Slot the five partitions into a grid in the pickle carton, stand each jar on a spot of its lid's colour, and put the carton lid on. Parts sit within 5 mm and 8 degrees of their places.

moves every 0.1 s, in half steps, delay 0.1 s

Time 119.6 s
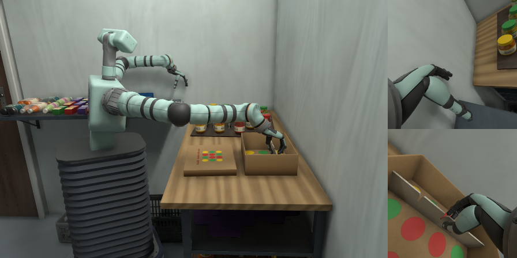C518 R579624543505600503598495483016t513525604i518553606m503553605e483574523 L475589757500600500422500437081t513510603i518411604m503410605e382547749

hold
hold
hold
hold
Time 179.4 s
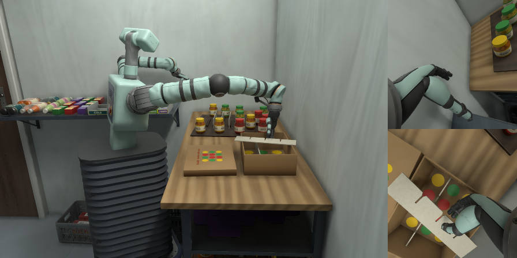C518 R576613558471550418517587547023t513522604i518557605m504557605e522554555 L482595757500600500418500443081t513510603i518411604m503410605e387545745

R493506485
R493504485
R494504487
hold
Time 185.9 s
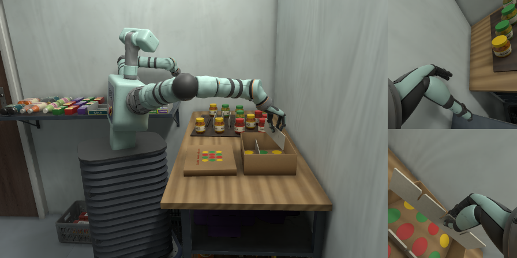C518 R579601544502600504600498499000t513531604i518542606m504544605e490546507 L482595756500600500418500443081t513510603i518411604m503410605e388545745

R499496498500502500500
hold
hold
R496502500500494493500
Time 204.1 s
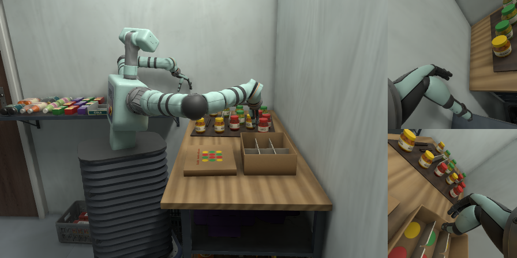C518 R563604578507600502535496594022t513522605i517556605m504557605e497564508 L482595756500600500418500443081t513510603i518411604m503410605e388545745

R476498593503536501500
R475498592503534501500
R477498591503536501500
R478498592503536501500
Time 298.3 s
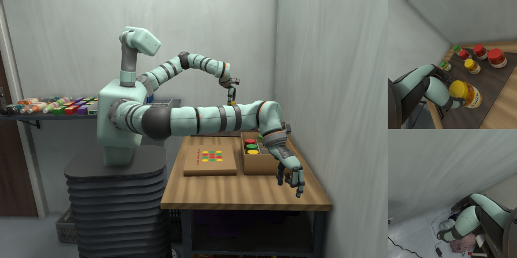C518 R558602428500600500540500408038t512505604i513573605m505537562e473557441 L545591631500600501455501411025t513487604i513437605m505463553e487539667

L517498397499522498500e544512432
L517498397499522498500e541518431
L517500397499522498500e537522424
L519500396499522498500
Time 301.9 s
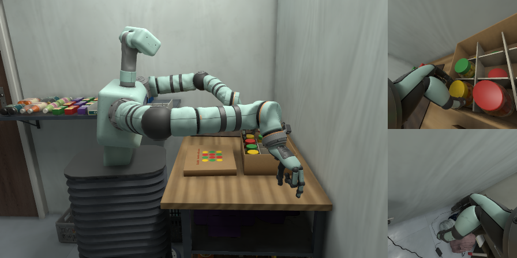C518 R558602428500600500540501408038t512505604i513573605m505537562e473557441 L557617573500600501423501437026t514488605i513436606m505463553e506560625

Lt500501500i500498500
L497492502t500502500i500497500
L497472502t500508500i501491500m500501503
L499450506t499506500i500493500m500501506
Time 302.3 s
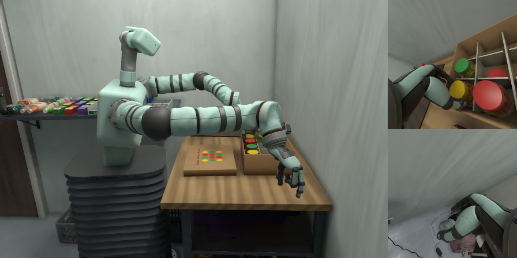C518 R558602428500600500540501408038t512505604i513573605m505537562e473557441 L557616573500600501423501437030t514490605i513433606m505463553e506560625

L500436526t499504500m500501506
L499432550m500500505
L499456577m500499504
L502482596e488504581
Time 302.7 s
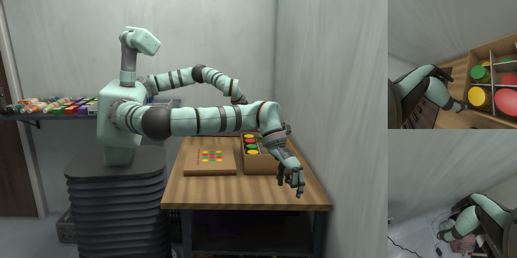C518 R558602428500600501540501408038t512505604i513573605m505537562e473557441 L557603581501600500422501437038t513495605i513427606m505464560e505552631

L503496605
L503498605500498500500m500500501
L503498602
L503496602501498502500
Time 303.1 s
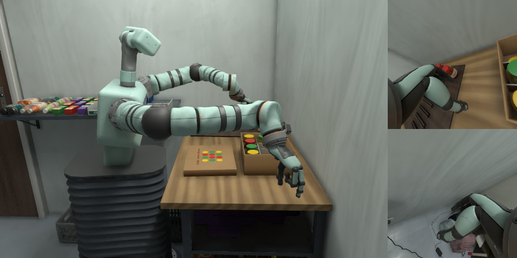C518 R558602428500600500540501408038t512505604i513573605m505537562e473557441 L558602603501600500423501436038t513496605i513427606m505463562e501553650

L502496603
L502498603
L502498603500498500500
L502498603
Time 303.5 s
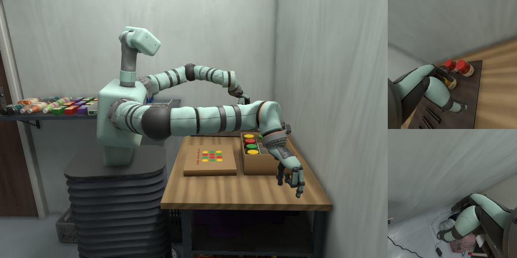C518 R558602428500600501540501408038t512505604i513573605m505537562e473557441 L559602626500600500423500436038t513496605i513427606m505463562e493555667

L502498603
L502498603
L502498603
L503496602500498500500
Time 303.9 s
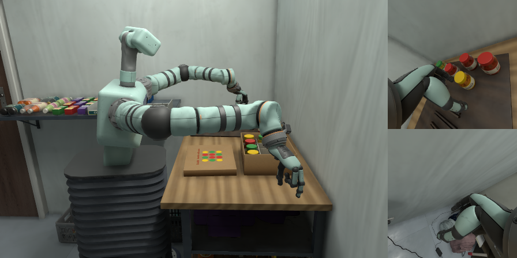C518 R558602428500600500540501408038t512505604i513573605m505537562e473557441 L560602649500600500424500435038t513496605i513427606m505463562e483557679

L503496602
L503498598
L502498577
L498498553
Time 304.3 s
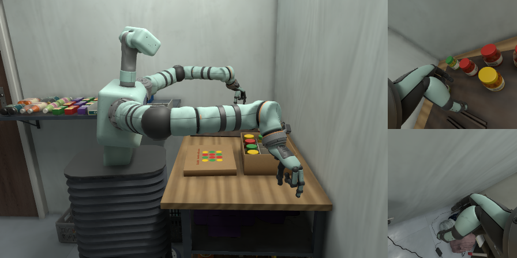C518 R558602429500600500540501408038t512505604i513573605m505537562e473557441 L561602671499600500424499435038t513495605i513427606m505463562e475558686

L498498527
L498496508
hold
hold
hold
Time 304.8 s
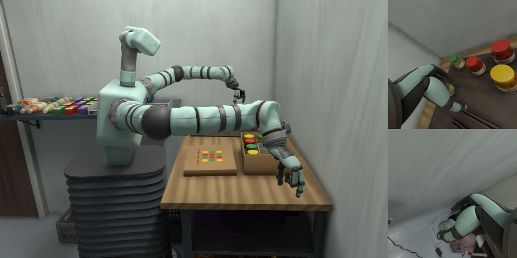C518 R558602428500600500540501408038t512505604i513573605m505537562e473557441 L561602676500600500424500435038t513495605i513427606m505463562e472558687

hold
L499498498
hold
hold
L497496499
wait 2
B500499495
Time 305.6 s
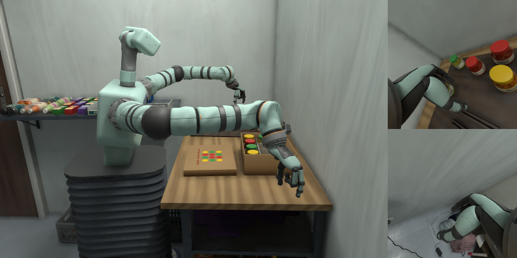C518 R558602428500600500540501408038t512505604i513573605m505537562e473557441 L561602675500600500424500435038t513495605i513427606m505463562e473558687

B501498482
B503497464
B503497450
B503496443
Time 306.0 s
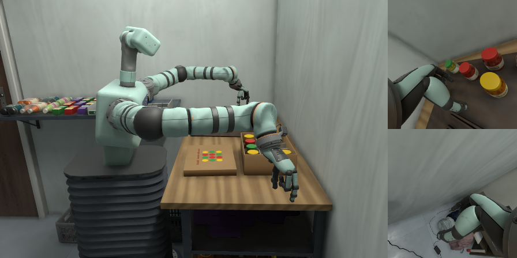C518 R550602420500600500534500406038t512505604i513573605m505537562e466557437 L568602667500600500421500439038t513495605i513427606m505463562e480558683

B504495444
B504496452
B502497466
B501499484
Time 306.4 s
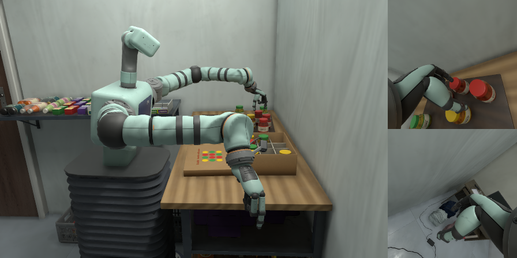C518 R526602397500600501518501402038t512505604i513573605m505537562e446557428 L584602637500600500412500453038t513495605i513427606m505463562e500558669

hold
hold
hold
hold
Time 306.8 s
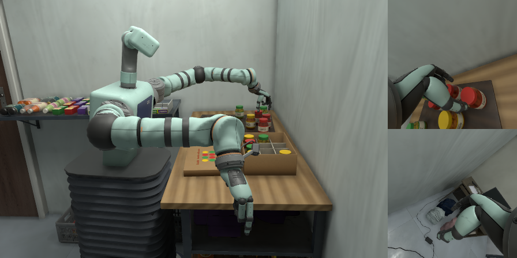C518 R522602395500600500516500401038t512505604i513573605m505537562e443557427 L586602633500600500410500456038t513495605i513427606m505463562e504558666

hold
hold
hold
hold
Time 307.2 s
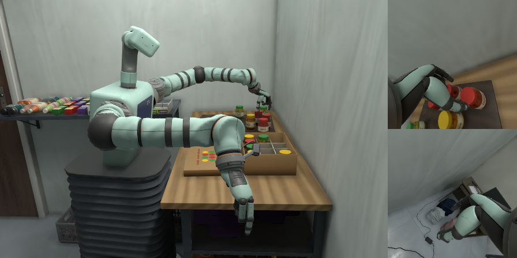C518 R522602394500600501516501401038t512505604i513573605m505537562e443557427 L586602633500600500410500456038t513495605i513427606m505463562e504558666

L496516505
L495532508499498498500
L497536507
L497530502
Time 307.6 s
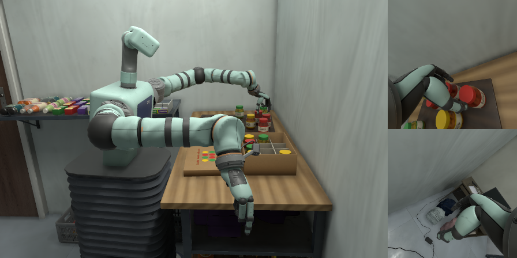C518 R522602394500600500516501401038t512505604i513573605m505537562e443557427 L586606634500600500411500455038t513495605i513427606m505463562e503560667

L497516499
hold
L497498502
hold
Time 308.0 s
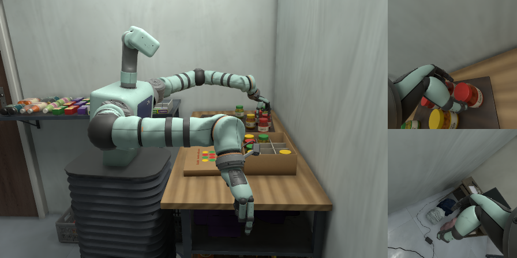C518 R522602394500600500516501401038t512505604i513573605m505537562e443557427 L586611634500600500411500455038t513495605i513427606m505463562e503562667

hold
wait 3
L499496503
hold
hold
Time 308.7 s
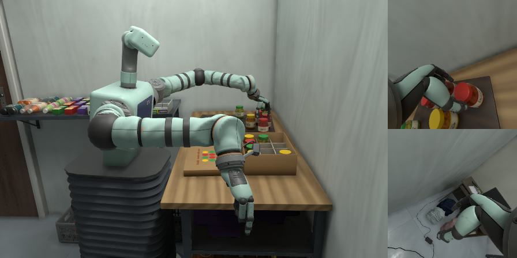C518 R522602394500600500516501401038t512505604i513573605m505537562e443557427 L586611634500600500411500455038t513495605i513427606m505463562e503562667

hold
L496510498t500496500i500504500
L495522496
L496522498t500496500
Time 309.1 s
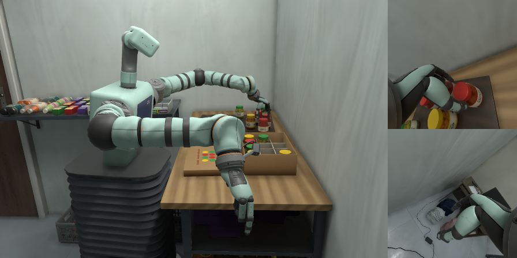C518 R522602394500600500516501401038t512505604i513573605m505537562e443557427 L586613634500600500411500455036t513494605i513428606m505463562e503562667

L498514501t500496500i500504500
L498506501i500504500
L497500499501502502500t500496500i500505500
Lt500496500i500500499
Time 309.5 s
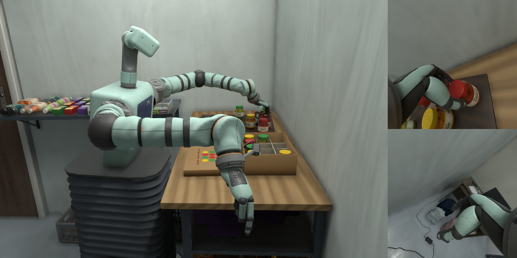C518 R522602394500600500516501401038t512505604i513573605m505537562e443557427 L586616633500600500411500455030t513490605i513433606m505463562e503564667

L498498501500500500500t500496500i500499500
Lt500496500
Lt500498500i500503500
Lt500491499i501511499m500500498
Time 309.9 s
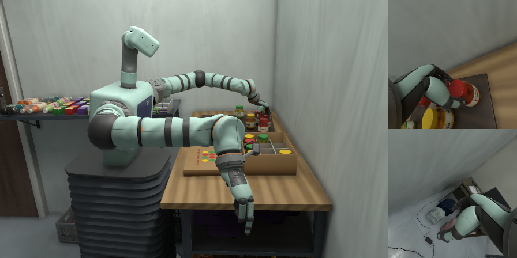C518 R522602394500600500516501401038t512505604i513573605m505537562e443557427 L586616633500600500410500455027t513487605i513432606m505463562e504564667

Lt501484497i502518497m500500497
Lt501481496i502519496
L497492499t501480496i502520496m500500497
L497468499m500500497
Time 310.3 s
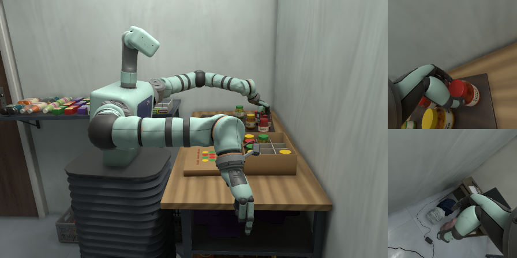C518 R522602394500600500516501401038t512505604i513573605m505537562e443557427 L586616633500600500410500455024t513485605i513435605m505463560e504564667

L498440501
L497416502m500500497
L496402498
L492406477
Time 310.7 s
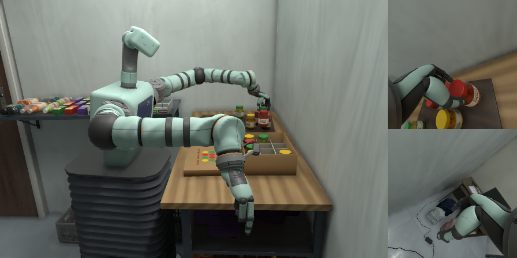C518 R522602395500600500516500401038t512505604i513573605m505537562e443557427 L586602633500600500410500455024t513485605i513435605m505463556e503560667

L489422453t502480495m500500498
L486452426
L480484406
L479498397m500499499
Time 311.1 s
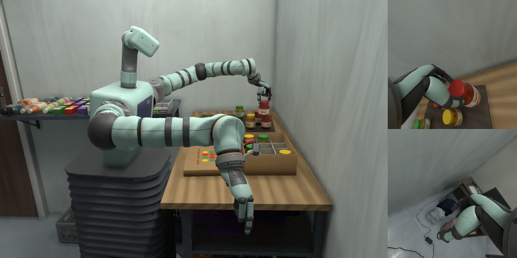C518 R522602395500600500516500401038t512505604i513573605m505537562e443557427 L584589621500600500410500455024t513485605i513435605m505463554e506554662

L478500395500502500500e533488444
L477500396e532492439
L477500396497502499500e532496435
L477500396
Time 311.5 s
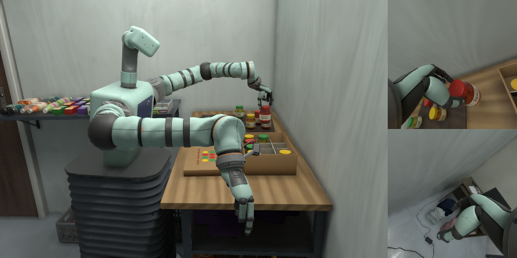C518 R522602394500600500516500401038t512505604i513573605m505537562e443557427 L579590597500600501410500456024t513485604i513435605m505462553e513552650

L478500398
L479500397500502500500
L478500398
L478500398
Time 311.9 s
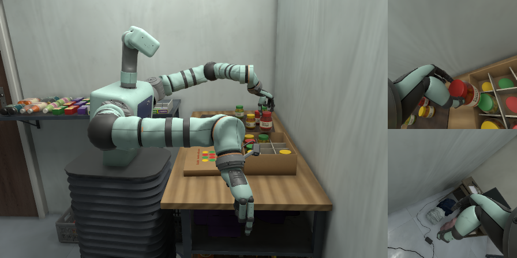C518 R522602394500600500516500401038t512505604i513573605m505537562e443557427 L575592573500600500410500457024t513485604i513435605m505462553e519550633

L478500398498502501500
L478498398
L476500404499502498500
L480500425
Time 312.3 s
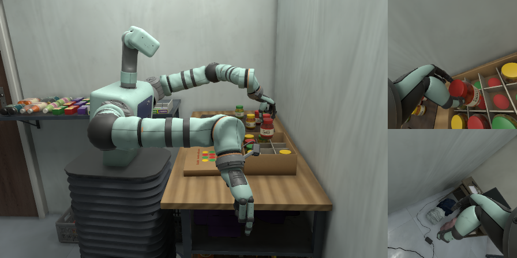C518 R522602394500600500516501401038t512505604i513573605m505537562e443557427 L571592550499600500409499458024t513485604i513435605m505462553e521549613

L486498448
L492496477t503481496
hold
L498494504
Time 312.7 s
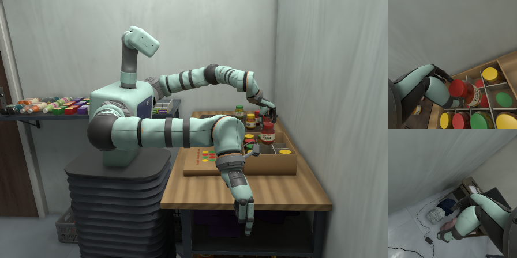C518 R522602394500600501516501401038t512505604i513573605m505537562e443557427 L569593540500600500409500458024t514485605i513435605m505462553e520550601

hold
L498498501
L498516504
L498534508
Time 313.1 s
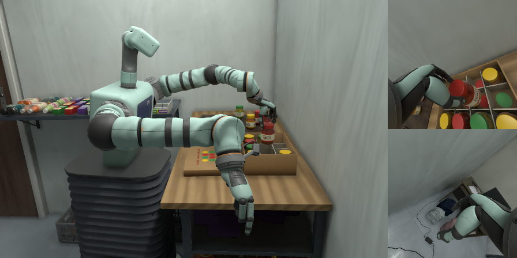C518 R522602394500600501516501401038t512505604i513573605m505537562e443557427 L569594540500600500409500458024t514485605i513435605m505462553e520550601

L499548506
L498554504
L498556504
L497554502
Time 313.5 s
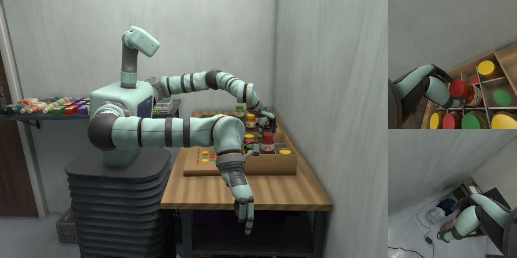C518 R522602394500600501516501401038t512505604i513573605m505537562e443557427 L569606540500600500409500458024t514485605i513435605m505462553e521555601

L497544502
L498534504
L498518504
hold
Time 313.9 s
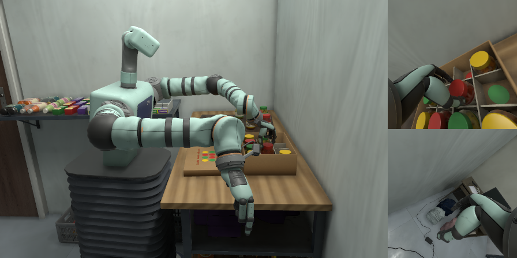C518 R522602394500600501516501401038t512505604i513573605m505537562e443557427 L569616540500600500409500458024t514485605i513435605m505462553e522562601

L497494502
hold
hold
hold
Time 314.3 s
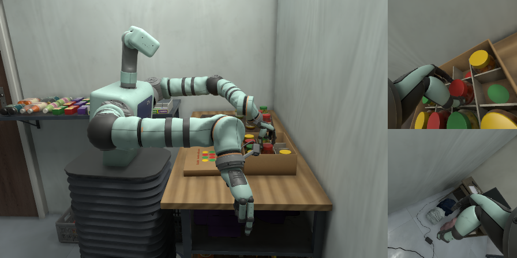C518 R522602394500600501516501401038t512505604i513573605m505537562e443557427 L569616540500600500409500458024t514485605i513435605m505462553e522562601

hold
L498494504
hold
hold
L497500502t500485497i500515497
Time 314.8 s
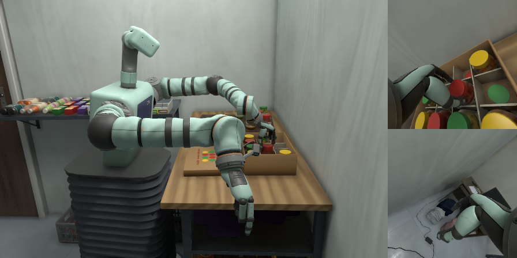C518 R522602394500600501516501401038t512505604i513573605m505537562e443557427 L569616540500600500409500458024t514485605i513435605m505462553e522562601

L495504503t500495499i500505499
Lt500501500i500499500
L498496504500502500500t500501500i501499500
Lt500502500i501498500
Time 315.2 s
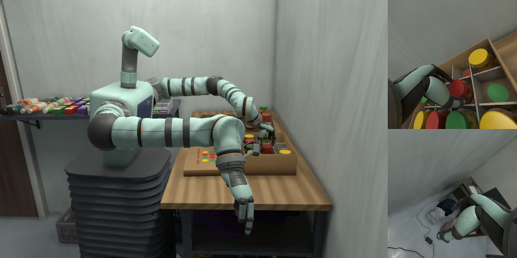C518 R522602394500600501516501401038t512505604i513573605m505537562e443557427 L569617540500600500409500459027t514487605i513433605m505462553e522563601

L498492504t500502500
L498472504500498500500t500507500i500495500m500500501
L498450508t500508500i500493500m500501504
L504440536t499506500i500495500m500500505
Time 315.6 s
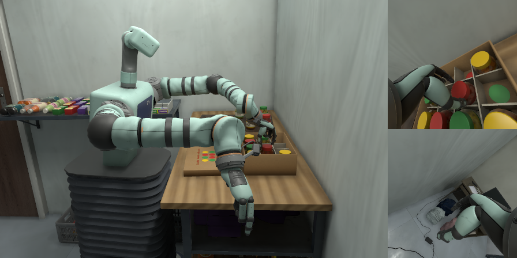C518 R522602394500600501516501401038t512505604i513573605m505537562e443557427 L569613541500600500409500459032t514491605i513430605m505462554e522561602

L507446567i500498500m500500505
L511466588t499501500m500500505
L513488598i499500500m500501504
L513496603
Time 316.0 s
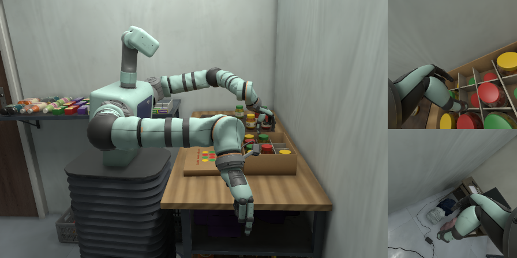C518 R522602394500600501516501401038t512505604i513573605m505537562e443557427 L571604556500600500409500459038t513495605i513426605m505463560e522555614

L513498603500498500500
L513498603m500500501
L513496603
L513496603
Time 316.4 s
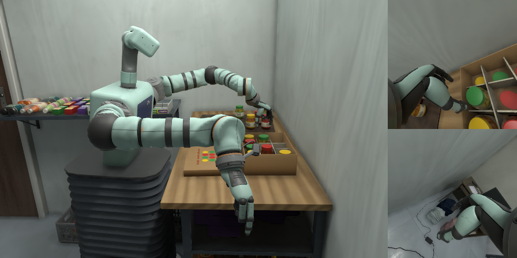C518 R522602394500600501516501401038t512505604i513573605m505537562e443557427 L575604578500600500409500458038t513495605i512426605m505464562e520555634

L513498603
L513498603500498500500
L513498603
L513498603
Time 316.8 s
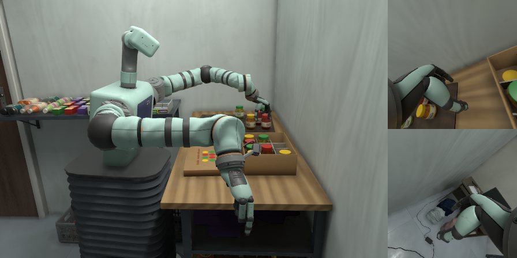C518 R522602394500600501516501401038t512505604i513573605m505537562e443557427 L578604601500600499410500457038t513495605i512426605m505464562e514556651

L512498601
L512498601500498500500
L513496603
L513498603
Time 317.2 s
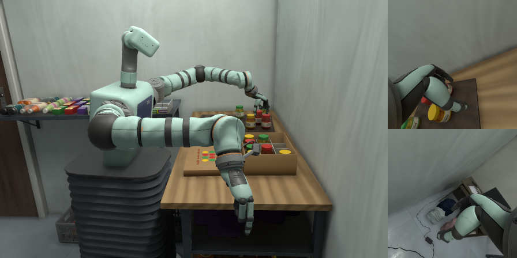C518 R522602394500600501516501401038t512505604i513573605m505537562e443557427 L581604624500600499410500457038t513495605i512426605m505464562e505557664

L514498600
L514498600502498499500
L512496601
L512496601
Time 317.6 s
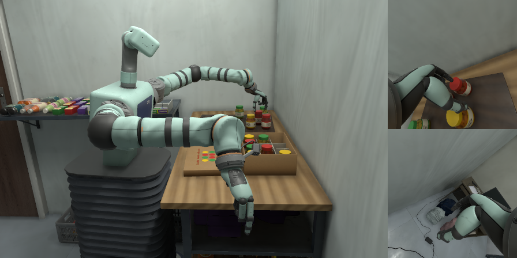C518 R522602394500600500516501401038t512505604i513573605m505537562e443557427 L584604646500600500410500456038t513495605i512426605m505464562e498557672

L512498601
L513504598500498500500
L512514590
L507524560
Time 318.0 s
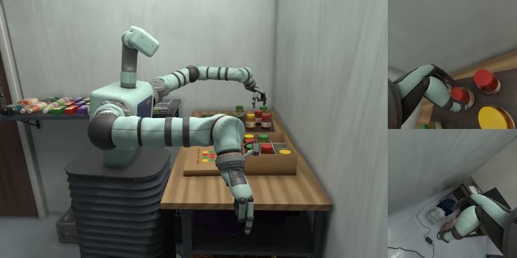C518 R522602395500600500516500401038t512505604i513573605m505537562e443557427 L588605668500600499411499455038t513495605i512426605m505464562e494558675

L502530529
L499520510
L498504501
L497498499
